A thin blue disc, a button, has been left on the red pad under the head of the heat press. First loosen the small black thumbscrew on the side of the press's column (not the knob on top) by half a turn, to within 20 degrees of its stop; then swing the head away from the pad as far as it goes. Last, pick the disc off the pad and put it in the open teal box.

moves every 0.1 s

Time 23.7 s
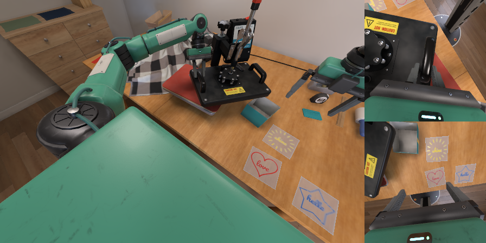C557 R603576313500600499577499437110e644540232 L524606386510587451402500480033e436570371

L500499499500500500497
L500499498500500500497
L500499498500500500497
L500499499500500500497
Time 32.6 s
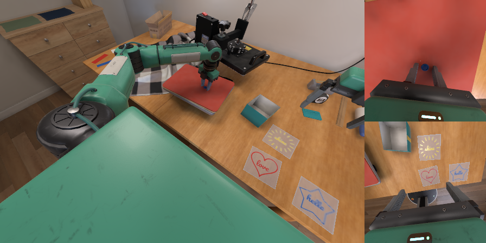C557 R610575303500600499577499437110e648541221 L537631394500600500561500421038e446573373

L500506499500500500496
hold
L499506499501500500496
hold
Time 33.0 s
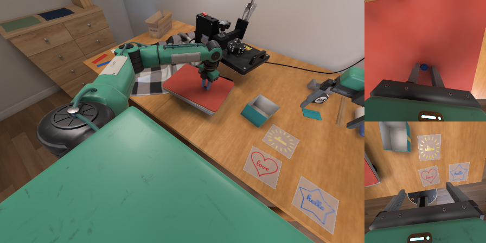C557 R610575303500600499577499437110e648541221 L537631394500600500561500421030e446573373

L499506500500500500496
hold
L498506500500500500496
hold
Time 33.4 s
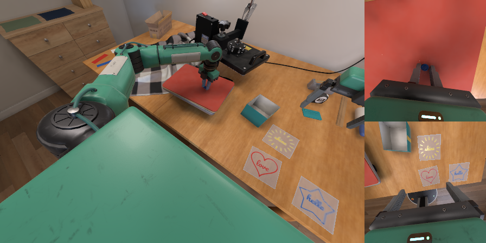C557 R610575303500600499577499437110e648541221 L537631394500600500561500421024e446573373

L499506500501500500496
hold
L499506500500500500496
hold
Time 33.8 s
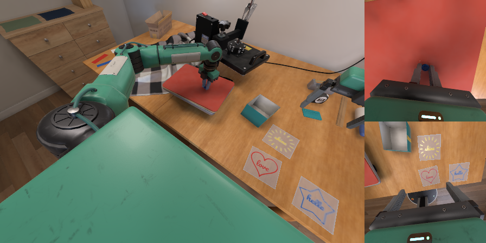C557 R610575303500600499577499437110e648541221 L537631394500600500561500421021e446573373

hold
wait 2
L499492499
L501478498500499500500e502489502
L512466494500496500500
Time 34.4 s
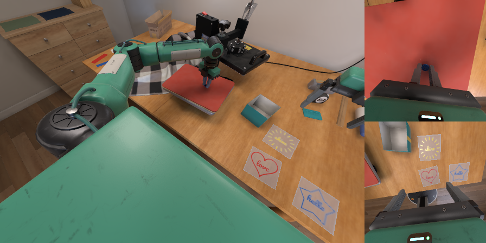C557 R609575302500600499577499437110e648541220 L537626393500600500562500422021e446571372

L525464487500493500500
L537477482500491500500
L544491480501489500500
L547499480501488500500
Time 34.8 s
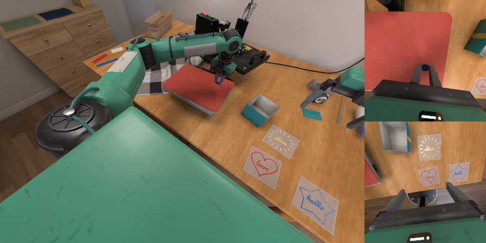C557 R609575302500600499577499437110e648541221 L554618386500600500573501432021e460568374

L547500480500487500500e547499495
L546500479500487499500
L546499479500488499500
L546499479500488499500
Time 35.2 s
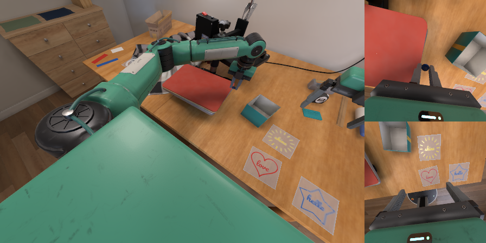C557 R609575302500600499577499437110e648541221 L575618378500600500585500447021e479568371

L546499479501488499500
L546500479501488500500
L546500480500487500500e549497478
L546499480500487499500e548494476
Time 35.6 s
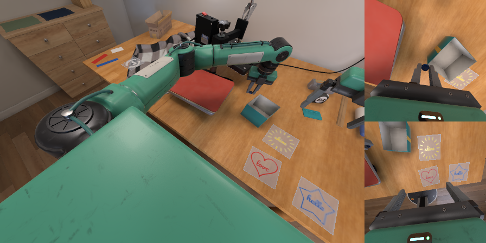C557 R609575302500600499577499437110e647541221 L595619369499600500593500464021e500568363

L546500480501488499500
L546501480501488499500
L543502481500488499500
L529510486500492499500
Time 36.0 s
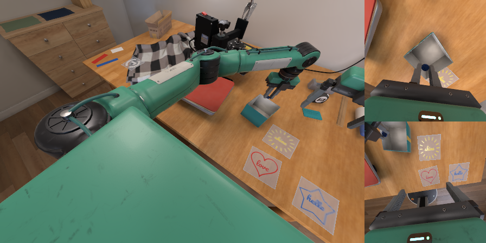C557 R609575302500600499577499437110e647541221 L615620361500600500598500481021e520566349

L514517493501496499500
L503513499
hold
hold
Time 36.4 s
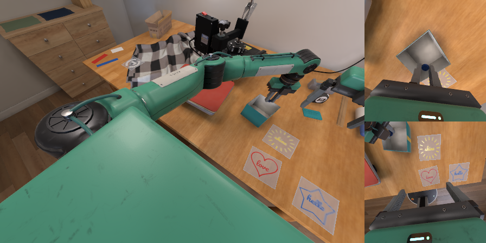C557 R609575302500600499577499437110e647541221 L617624360500600501599500484021e524568345

hold
hold
hold
hold
L497499501
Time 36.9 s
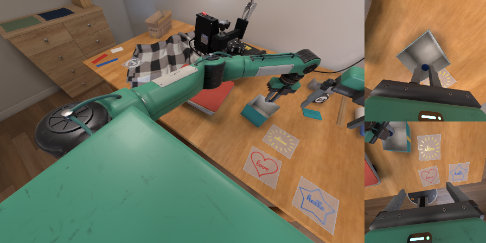C557 R609575302500600499577499437110e647541221 L617624360500600501599500483021e524568345

hold
hold
hold
L497513500499499500500
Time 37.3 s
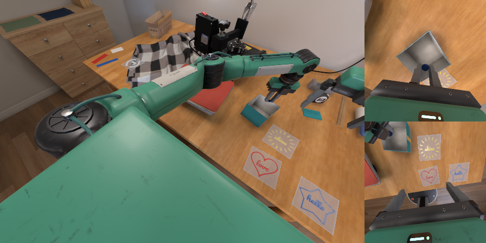C557 R609575302500600499577499437110e647541221 L617625360500600501599500484021e524568345

L496526500499498500500
L497536501500498500500
L498538501e507516489
L498540499e508516488
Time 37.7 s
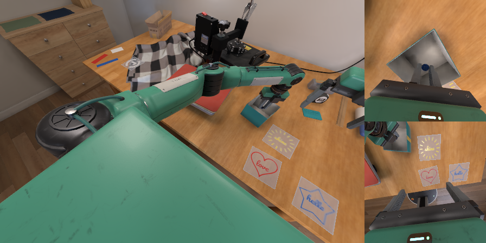C557 R609575302500600499577499437110e647541221 L616639360500600500599500486021e525575343

L498538499
L498532500
L499524500
L499517499500500500500
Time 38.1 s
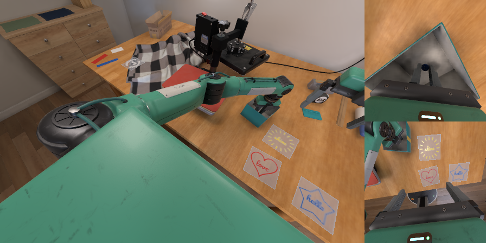C557 R609576302500600499577499437110e647541221 L616655360500600500599500486021e527582338

L498512499
L498506499
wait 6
L498498499
hold
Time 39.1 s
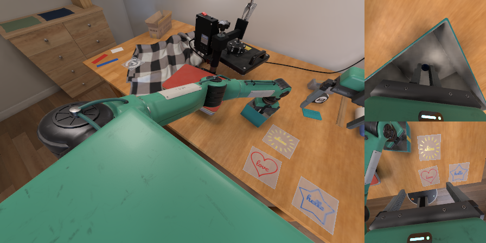C557 R609576302500600499577499437110e647541221 L616658360500600500599500486021e528583336

hold
hold
L498499499500500500513
hold
hold
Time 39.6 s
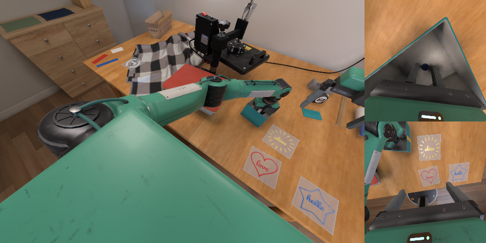C557 R609576302500600499577499437110e647541221 L616658360500600500599500486034e528583336

hold
L497491500
L497477500
L498463500
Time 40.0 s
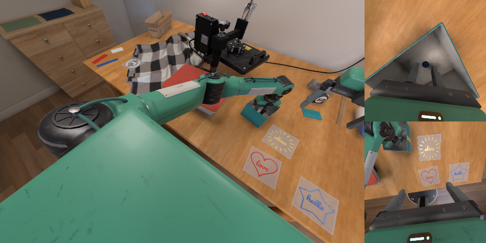C557 R609576302500600499577499437110e647541221 L616651360500600500599500486034e526582338

L498454499e497478512
L497450498500500500504
L496448497
L493449493500500500515
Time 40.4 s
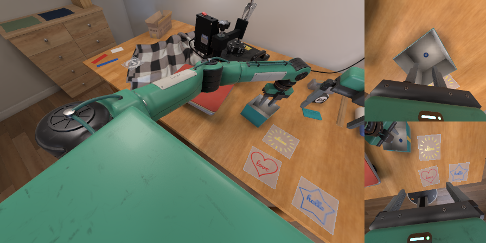C557 R609575302500600499577499437110e647541221 L615630359500600500599500486048e523572345

L488451488
L486458486499500500507
L487468488e490485510
L491480492e495490505
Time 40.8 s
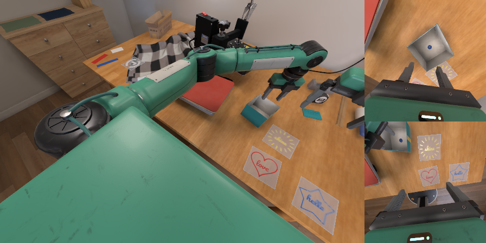C557 R609575302500600499577499437110e647541221 L611614354500600500599500486060e518565351

L496490496500500500500
hold
hold
hold
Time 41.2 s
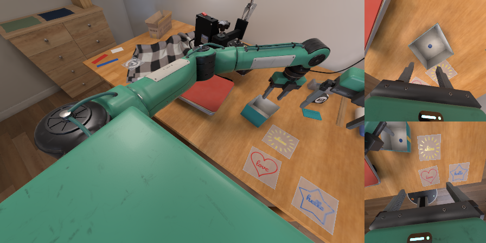C557 R609576302500600499577499437110e647541221 L610613354500600500599500486060e517565352

hold
hold
hold
hold
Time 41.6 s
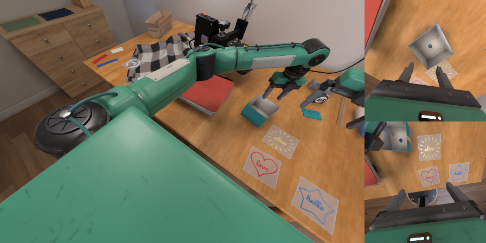C557 R609576302500600499577499437110e647541221 L610613354500600500599500486060e517565352

hold
hold
hold
hold
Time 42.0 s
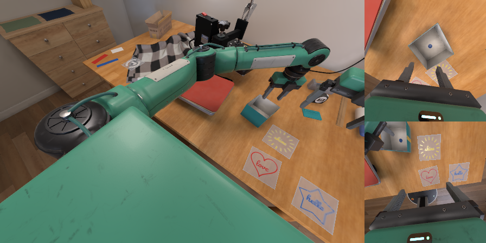C557 R609576302500600499577499437110e647541221 L610613354500600500599500486060e517565352

done
